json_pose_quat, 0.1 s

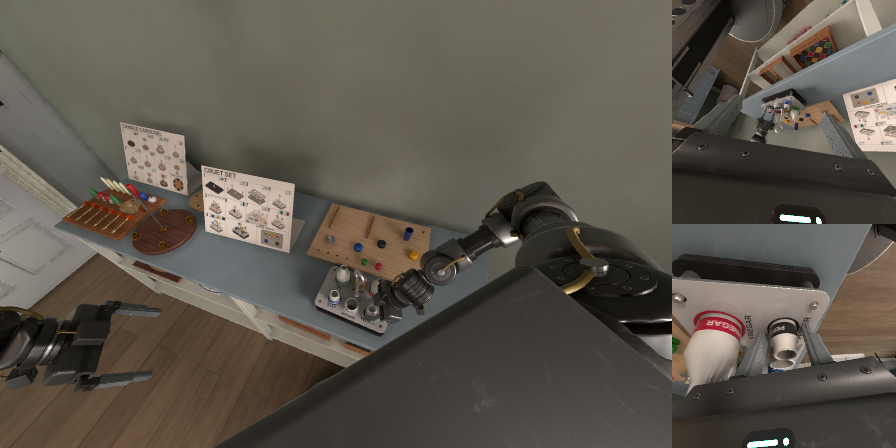R 300 -256 69, 21 37 -90, -87 49 0, 49. L 389 249 319, -7 -57 -82, 99 -13 0, 110. Base. Camera 119 -35 816, 58 -29 -76, -45 -89 0
{"right": {"position": [0.300, -0.256, 0.069], "rotation": [0.187, -0.494, 0.842, 0.111], "gripper": 0.049}, "left": {"position": [0.389, 0.249, 0.319], "rotation": [0.200, 0.717, 0.629, -0.226], "gripper": 0.110}, "base": [0.000, 0.000, 0.000]}

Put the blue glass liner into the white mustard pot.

{"right": {"position": [0.300, -0.256, 0.071], "rotation": [0.188, -0.494, 0.841, 0.111]}, "left": {"rotation": [0.200, 0.717, 0.628, -0.226]}}
